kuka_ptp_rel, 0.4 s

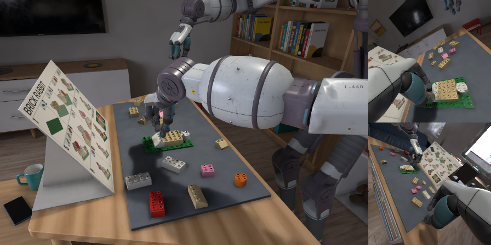R joints -11 72 22 125 75 -52 -6, 509 -424 181, 0 0 -100, 85 52 0, 4, tips 21 40 153, 24 75 155, 8 54 93. L joints 75 33 -70 92 75 -49 -22, 709 -27 75, 2 -10 -100, -35 93 -10, 4, tips 21 -40 153, 24 -75 155, 8 -54 91. Torso joints 486. Camera 864 662 471, -29 -84 -47, -95 32 1

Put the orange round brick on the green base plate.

R: PTP_REL {A1 -0.12, A2 -0.14, A3 0.19, A4 0.12, A5 -0.08, A6 -0.11, A7 0.00}
L: PTP_REL {A1 -0.20, A2 1.04, A3 0.07, A4 1.53, A5 -1.25, A6 -0.02, A7 2.00}
L: GRIP(9.5)
L: SET_thumb({thumb_x 0.0, thumb_y 5.0, thumb_z -0.2})
L: SET_index({index_x -0.7, index_y -5.8, index_z 0.1})
L: SET_middle({middle_x 0.0, middle_y 0.2, middle_z 1.4})
